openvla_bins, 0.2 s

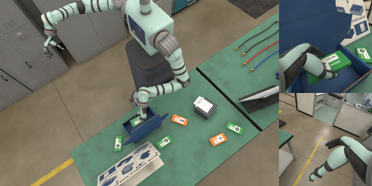R -539 -259 1156, 40 66 64, -85 53 -1, 81, tips 13 -10 103, 18 89 104, 3 90 105. L -7 188 1241, -40 60 69, -47 -79 40, 32, tips 15 -9 105, 13 -69 106, 5 -38 53. Base. Camera 1320, -11 -43 -90

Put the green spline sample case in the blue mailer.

128 128 128 128 128 128 255 128 128 128 128 128 128 128 128 128 139 137 124 121 119 117 53 128 128 128 128 128 128 128 128 128 128 128 128
